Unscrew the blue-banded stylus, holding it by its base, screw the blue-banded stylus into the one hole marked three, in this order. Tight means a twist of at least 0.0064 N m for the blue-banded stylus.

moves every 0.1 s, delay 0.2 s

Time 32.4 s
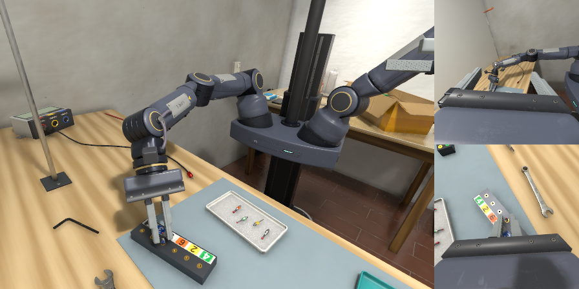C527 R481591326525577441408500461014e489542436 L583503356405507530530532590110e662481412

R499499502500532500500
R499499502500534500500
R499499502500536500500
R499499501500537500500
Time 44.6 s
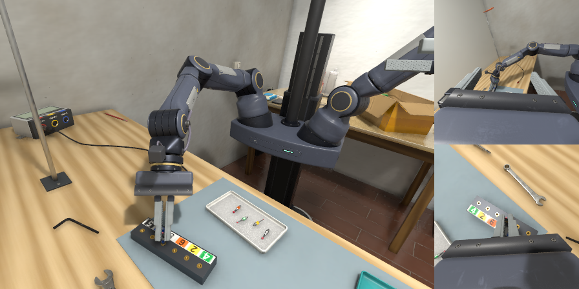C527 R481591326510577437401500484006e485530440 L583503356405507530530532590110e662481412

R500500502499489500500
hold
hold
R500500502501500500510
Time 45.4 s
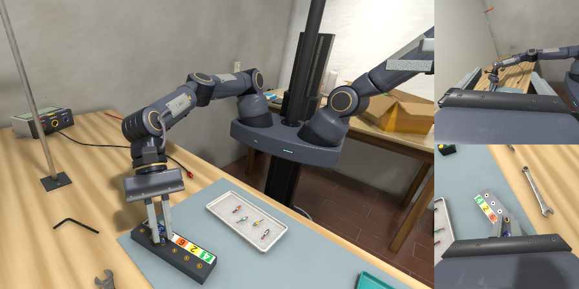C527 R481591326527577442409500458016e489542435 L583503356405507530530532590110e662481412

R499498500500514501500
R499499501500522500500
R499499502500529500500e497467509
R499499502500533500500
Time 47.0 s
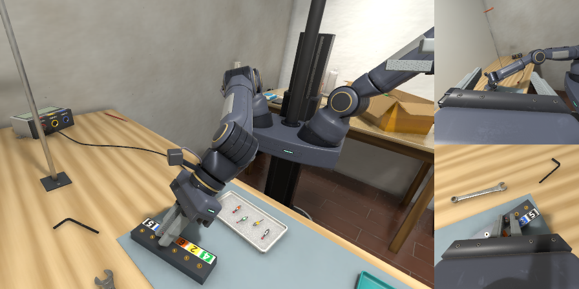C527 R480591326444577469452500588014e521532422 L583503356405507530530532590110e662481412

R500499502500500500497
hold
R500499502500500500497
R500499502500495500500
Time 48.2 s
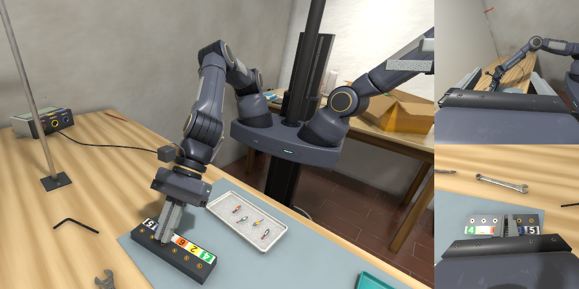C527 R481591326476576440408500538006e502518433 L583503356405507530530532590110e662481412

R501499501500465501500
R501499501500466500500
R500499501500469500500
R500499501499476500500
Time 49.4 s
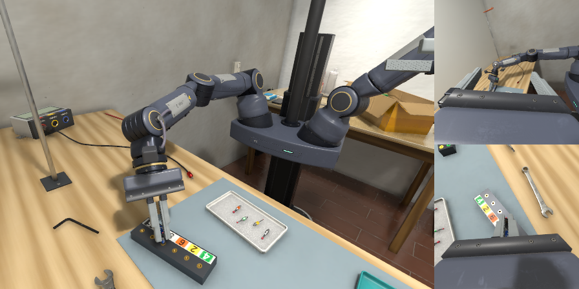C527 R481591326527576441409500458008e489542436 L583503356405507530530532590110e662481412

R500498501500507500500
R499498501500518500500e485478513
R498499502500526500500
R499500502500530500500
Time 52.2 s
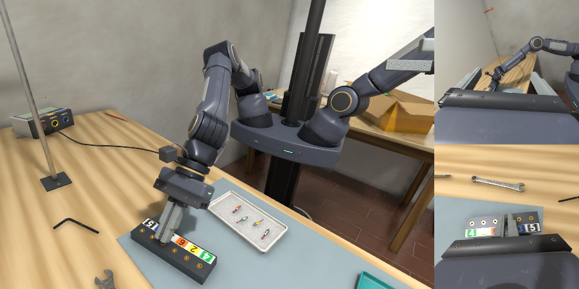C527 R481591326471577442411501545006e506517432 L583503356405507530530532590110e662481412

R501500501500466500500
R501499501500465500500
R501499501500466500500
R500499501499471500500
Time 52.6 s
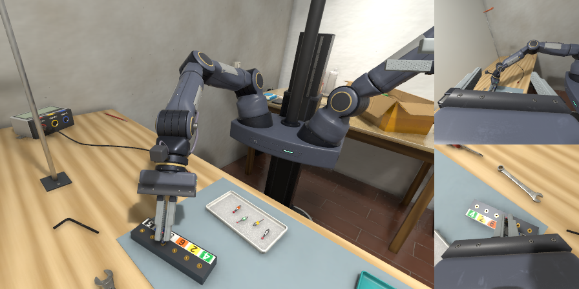C527 R481591326508577437401500488006e485532440 L583503356405507530530532590110e662481412

R500499501499479500500
hold
R500500501499498501500
hold
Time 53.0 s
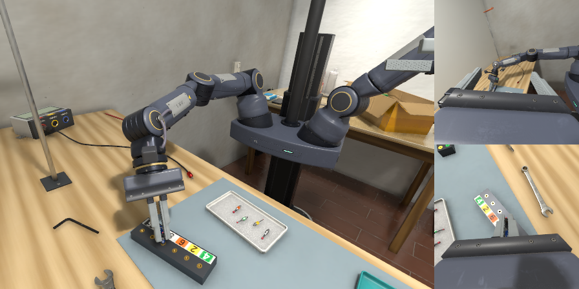C527 R481591326527577442409501458006e489542436 L583503356405507530530532590110e662481412

hold
R500500502500501500510
R500500502500501500508
hold
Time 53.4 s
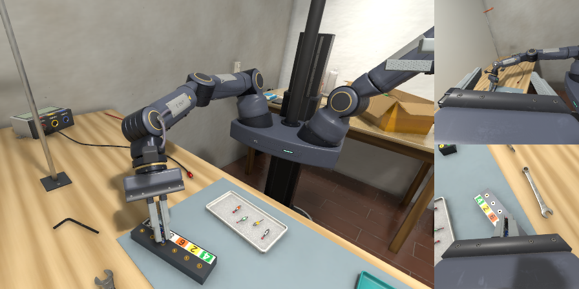C527 R481591326527576441409500458006e489542435 L583503356405507530530532590110e662481412

hold
R500499501
hold
R501498501500505500500
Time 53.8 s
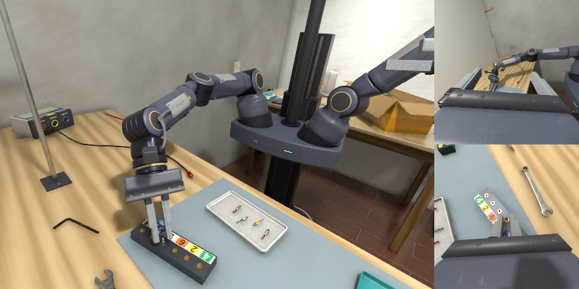C527 R481591326527576441409500458014e489542436 L583503356405507530530532590110e662481412

R500498501500516500500
R499498502500524500500
R499499502500530500500e500465507
R499500501500534500500
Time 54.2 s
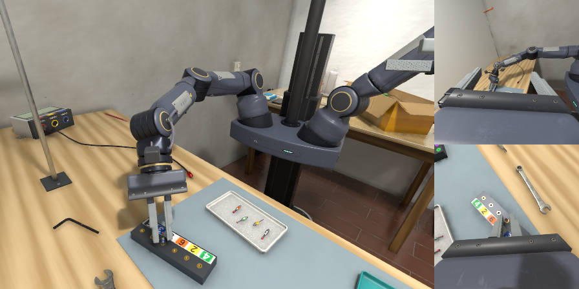C527 R481591326514577437402500478014e484535440 L583503356405507530530532590110e662481412

R499499501500536500500
R499499502500535499500
R498498502499536499500
R498499502500540500500
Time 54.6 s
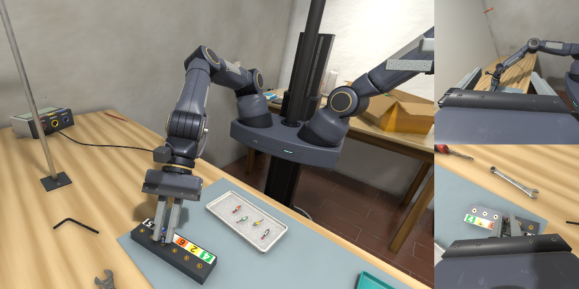C527 R481591326485577438403500523014e491523438 L583503356405507530530532590110e662481412

R498498502500543500500
R500498501500537501500
R500499502500530501500
R500500503500521500500
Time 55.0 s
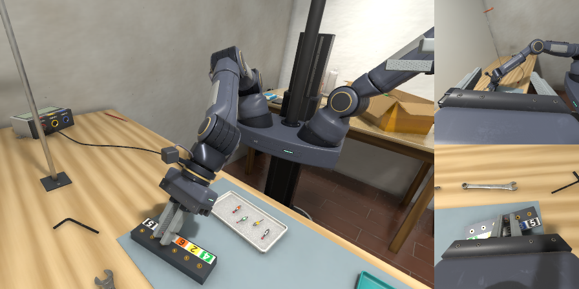C527 R480591326453577456432500573014e511520428 L583503356405507530530532590110e662481412

R501500503500510500500
R500499503500503500496
hold
hold
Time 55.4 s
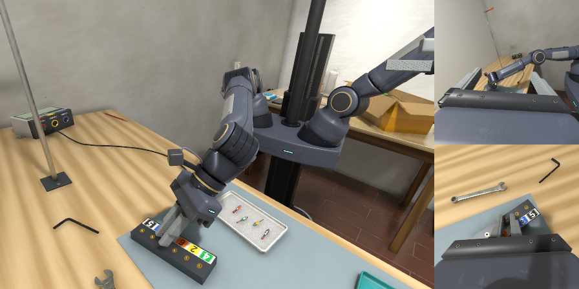C527 R480591326444576469452500588014e521533422 L583503356405507530530532590110e662481412

hold
R500499501500499500497
hold
R500499502500500500497
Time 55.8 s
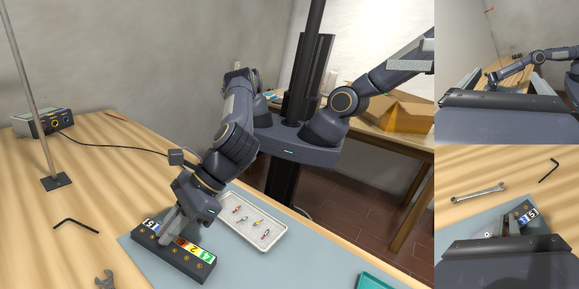C527 R480591326443576469452500588007e521534422 L583503356405507530530532590110e662481412

hold
R500499501499494500500
R500499501499484500506e485467510
R500500501500474500500
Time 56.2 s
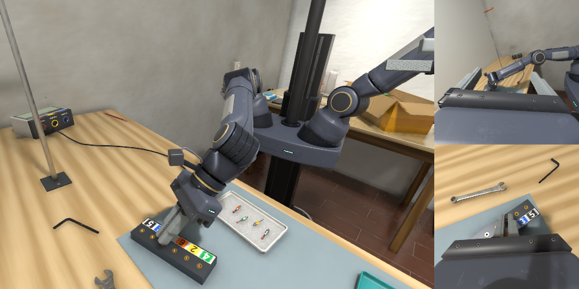C527 R480591326444576468451500587006e521534422 L583503356405507530530532590110e662481412

R500500501501468500500
R500500501501465500500
R501500502501463500500
R501500502500464500500
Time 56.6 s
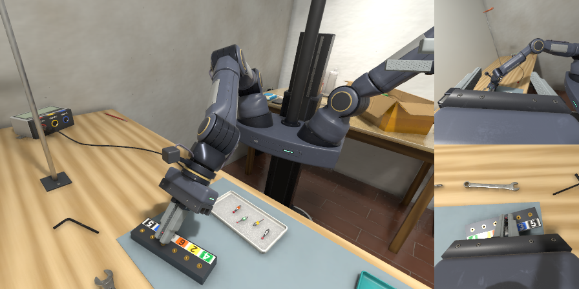C527 R480591326461576448420500560006e511519429 L583503356405507530530532590110e662481412

R501500502500465500500
R501500501501465500500
R501500501500465501500
R501499501499467500500
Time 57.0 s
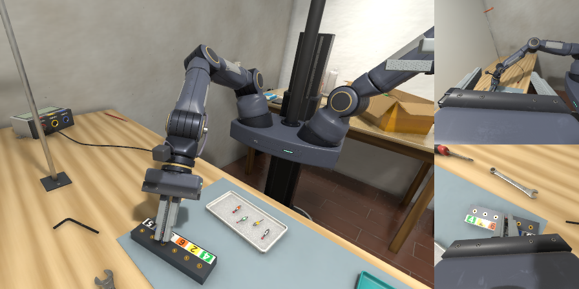C527 R481591326493577436401500510007e491522438 L583503356405507530530532590110e662481412

R500499501500471500500
R500499502500477500500
R500500502499488500500
hold
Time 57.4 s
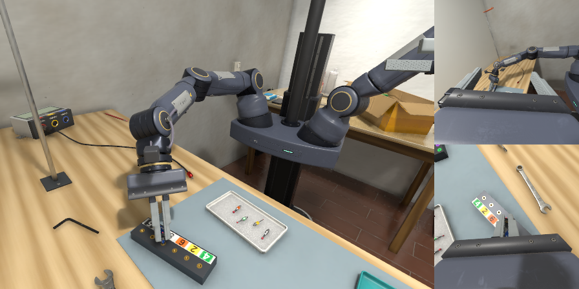C527 R481591326525577441408500461006e488541436 L583503356405507530530532590110e662481412

hold
hold
R500500502500500500510
R500500502500500500508
hold
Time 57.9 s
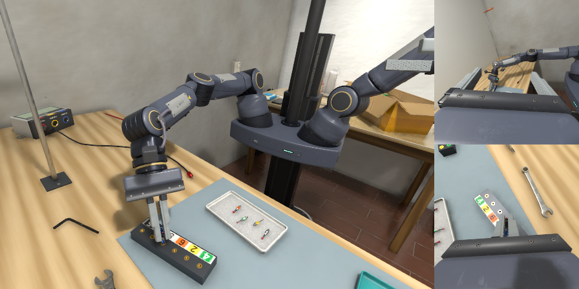C527 R481591326527576441409500458006e489542436 L583503356405507530530532590110e662481412

hold
R500498501500504500500
R500498501500514501500
R499499501500522501500
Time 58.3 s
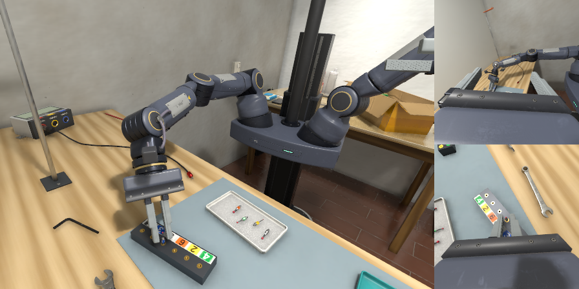C527 R481591326527576441409500459014e489542436 L583503356405507530530532590110e662481412

R499499502500529500500e497467509
R499499501500534499500
R499499502500535499500
R499500502500536500500e541468484
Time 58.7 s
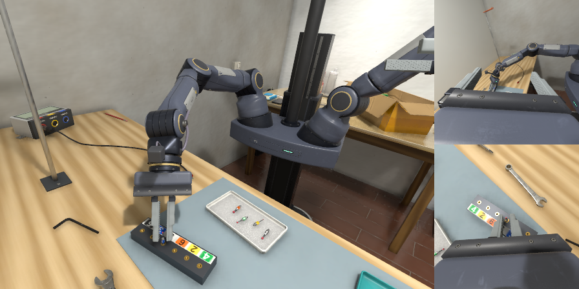C527 R481591326499577436400500500014e487528440 L583503356405507530530532590110e662481412

R498499502500536500500
R498498501499539500500
R498498501500542500500
R500498501500539500500
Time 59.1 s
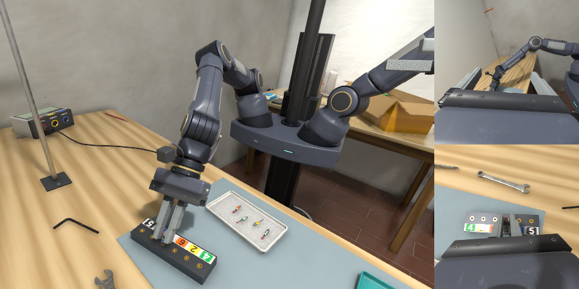C527 R480591326466577445415500553014e505518432 L583503356405507530530532590110e662481412

R500499502500531500500
R500499503500523500500
R501500504500512500500
R501500503500504500496
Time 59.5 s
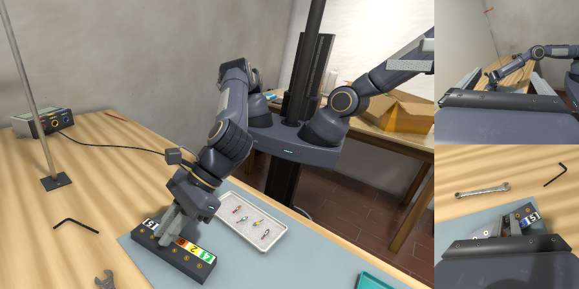C527 R480591326446577465446500584014e518527424 L583503356405507530530532590110e662481412

hold
hold
hold
hold
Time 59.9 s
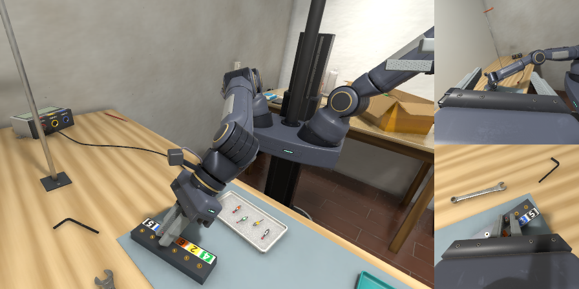C527 R480591327444577469452500588014e521534422 L583503356405507530530532590110e662481412

R499499502500500500497
hold
R500499502500500500497
hold
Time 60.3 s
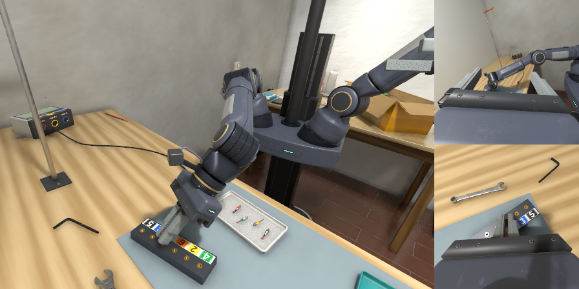C527 R480591326444577469452500588006e521534422 L583503356405507530530532590110e662481412

hold
R499499501499495500506
R499499501499485500500
R499499501500476500500e478464514
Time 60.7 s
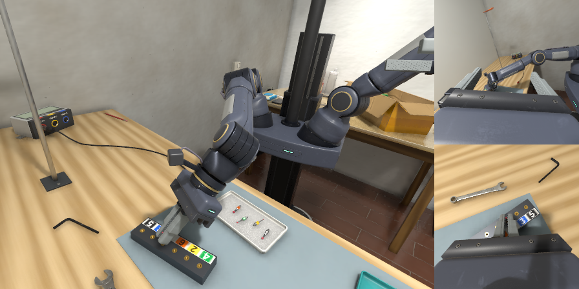C527 R480591326444577469451500587006e521534422 L583503356405507530530532590110e662481412

R500500501500469500500
R500500501500466500500
R501500501501464500500
R501500501501463501500
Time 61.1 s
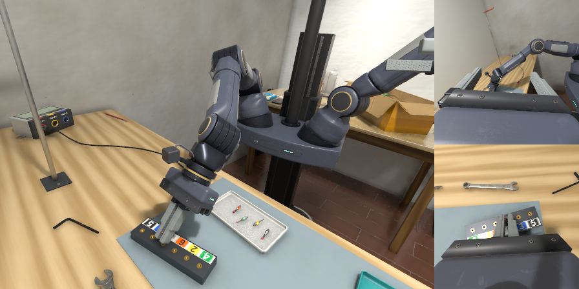C527 R480591326464576447418501557006e508518431 L583503356405507530530532590110e662481412

R501500501500464501500
R501500502500466500500
R501499501500465500500
R501499501500466500500
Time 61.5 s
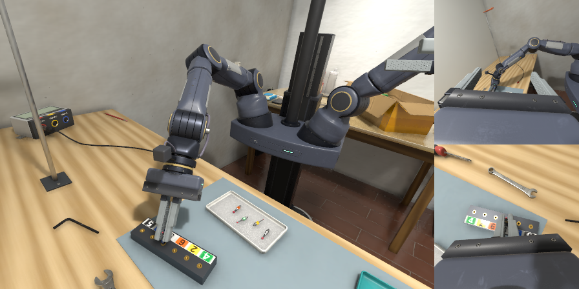C527 R481591326496577436400500507006e488525439 L583503356405507530530532590110e662481412

R501499501499469500500
R500499501499475500500
R500499502499486500500
hold
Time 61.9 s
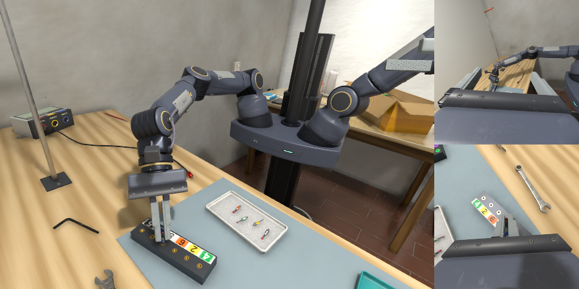C527 R481591326525577441408500462006e488541436 L583503356405507530530532590110e662481412

hold
hold
R500500502500500500510
R500500502500500500508
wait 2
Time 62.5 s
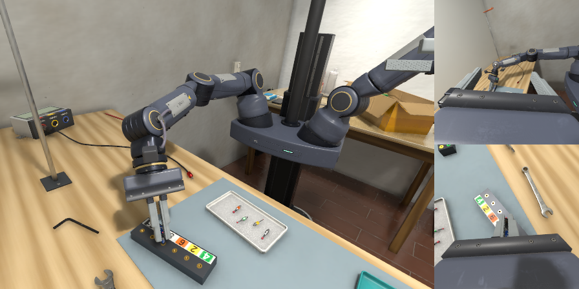C527 R481591326527576441409500458006e489542436 L583503356405507530530532590110e662481412

R500499501500502500500
R500498500500512500500
R499498501500521500500
R499498502500528500500e494467510
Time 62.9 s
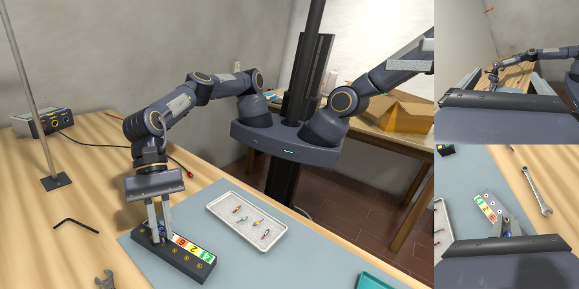C527 R481591326522577440406500465014e487540437 L583503356405507530530532590110e662481412

R499499502500532500500
R500499502500534500500
R499500502500536500500
R498499501500536500500
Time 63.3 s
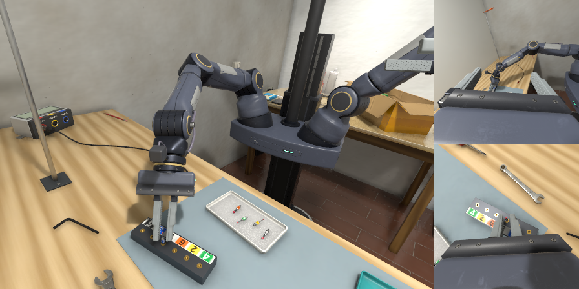C527 R481591326497577436400500504014e486528440 L583503356405507530530532590110e662481412

R498498501500538500500
R498498501499543500500
R499498502499540500500
R500498502500533500500
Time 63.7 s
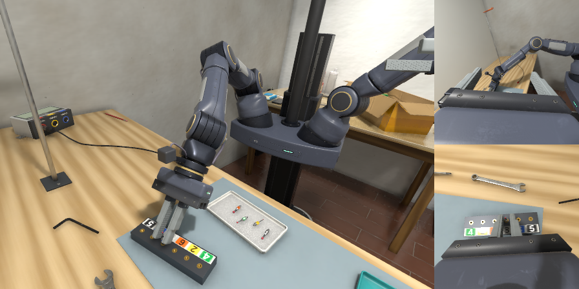C527 R480591326464577447418500557014e504518432 L583503356405507530530532590110e662481412

R500499503500525500500
R501500503500514500500
R501500502500505500496
hold
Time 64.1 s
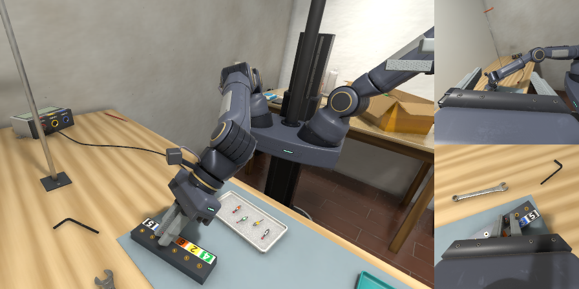C527 R480591326444577468451501587014e520532422 L583503356405507530530532590110e662481412

hold
hold
R500499502500500500497
hold
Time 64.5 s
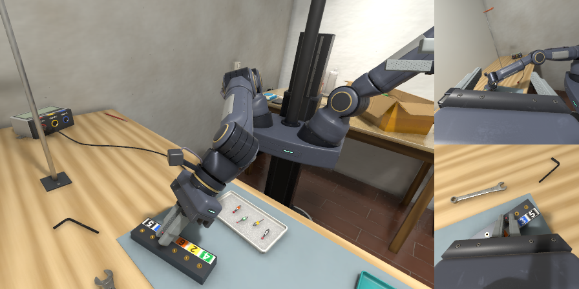C527 R480591326444577469452500588010e521534422 L583503356405507530530532590110e662481412

R500499502500500500497
hold
R500499501500497500500
R499499501500487500506
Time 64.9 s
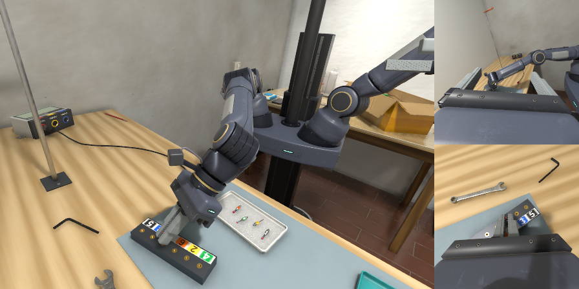C527 R480591326444577469452500588006e521534422 L583503356405507530530532590110e662481412

R499499501500477500500e478462514
R500499501500470500500
R500499501500466500500
R501500501500463500500
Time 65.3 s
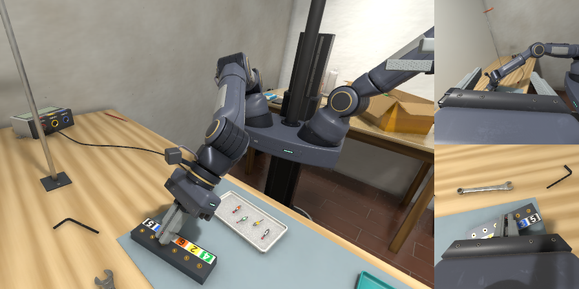C527 R480591326455577454428500570006e513521428 L583503356405507530530532590110e662481412

R501500502500463500500
R501500502500465500500
R501499501500465501500
R501499501500465501500
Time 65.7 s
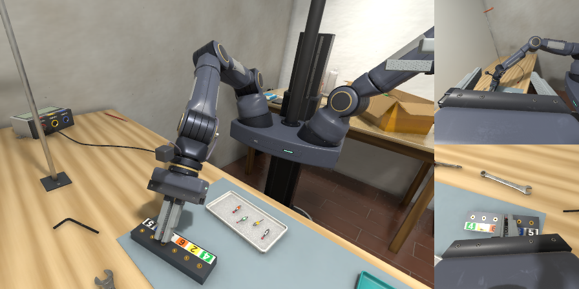C527 R481591326482577438404500528007e498518435 L583503356405507530530532590110e662481412

R501499501500466500500
R501499501499469500500
R500499501499473500500
R500499502499484500500
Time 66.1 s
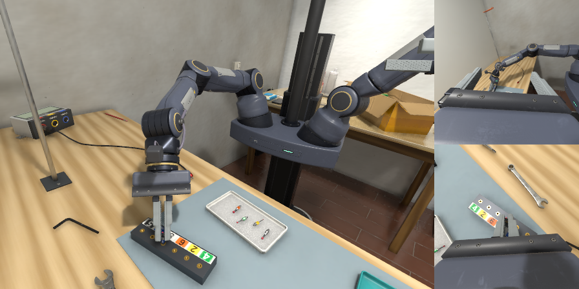C527 R481591326519577439404500471006e485537439 L583503356405507530530532590110e662481412

hold
hold
hold
R500499502500500501510
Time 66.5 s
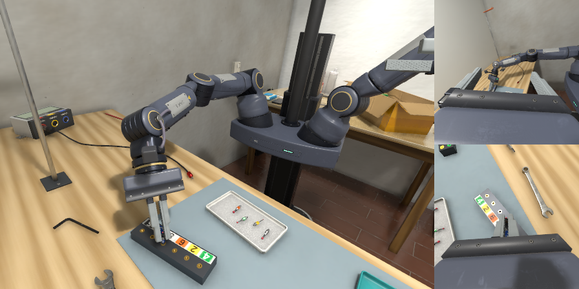C527 R481591326527576441409500458006e489542436 L583503356405507530530532590110e662481412

R500499502500500501508
R500499502500500500500
hold
hold
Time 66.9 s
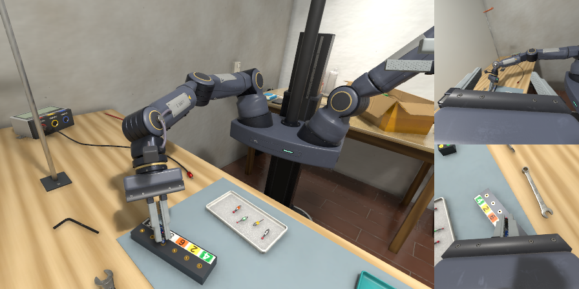C527 R481591326527576441409499458006e489542436 L583503356405507530530532590110e662481412

hold
R500499501500501500500
R499499501500510500500
R500499501500520500500
R499499502500526500500e492469512
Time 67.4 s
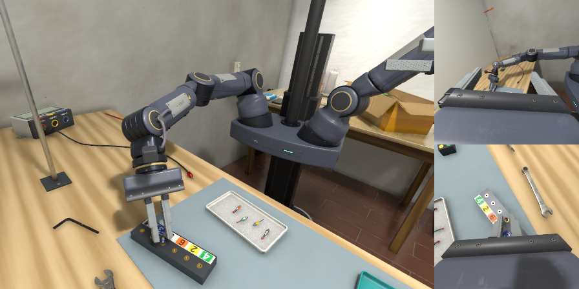C527 R481591326527576441409500458014e489542436 L583503356405507530530532590110e662481412

R500499501500531500500
R499499502500535500500
R499499502500536500500
R498499502500536499500
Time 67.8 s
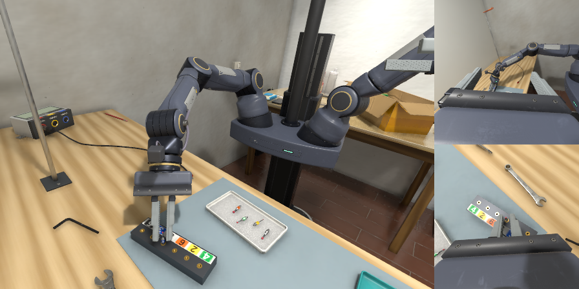C527 R481591326503577436400500494014e486529440 L583503356405507530530532590110e662481412

R498499501499538499500
R498498501500541500500
R499498501500541501500
R500498502500535501500
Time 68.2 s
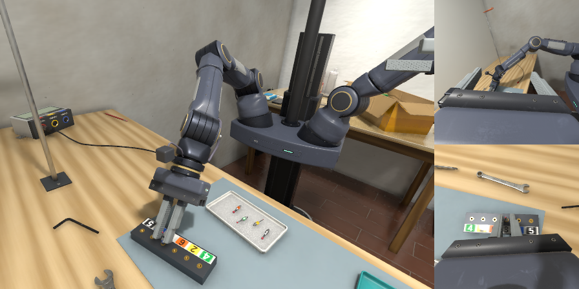C527 R480591326470577443412501547014e503518433 L583503356405507530530532590110e662481412

R500499503500528500500
R501499503500517500500
R501500503500506500496
hold
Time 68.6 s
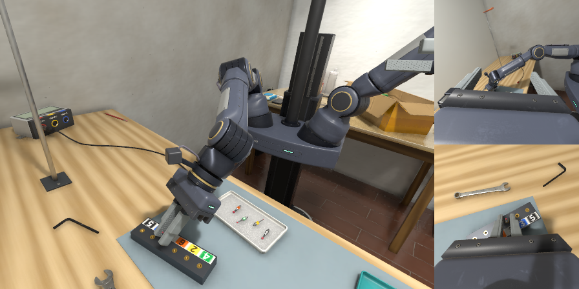C527 R480591326446576466447500585014e519530423 L583503356405507530530532590110e662481412

R499500502
hold
R500500502500500500497
R500499502
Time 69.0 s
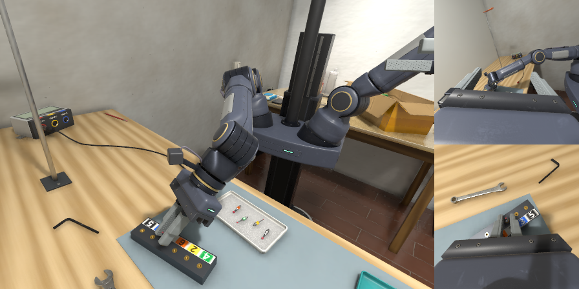C527 R480591327444576469451500587011e521533422 L583503356405507530530532590110e662481412

R500499502500500500497
hold
R500499502500499500500
R500499501500490500506
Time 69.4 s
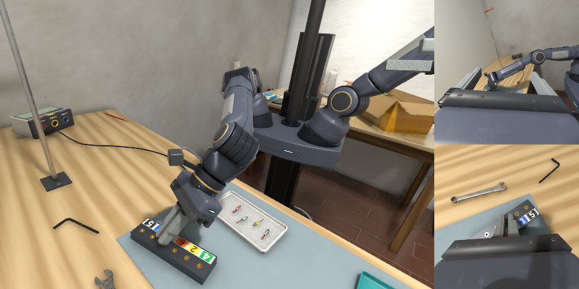C527 R480591326444576469451500587006e521533422 L583503356405507530530532590110e662481412

R500499501500480500500
R500499501500471499500e472464517
R500499501500466500500
R501499502500465500500
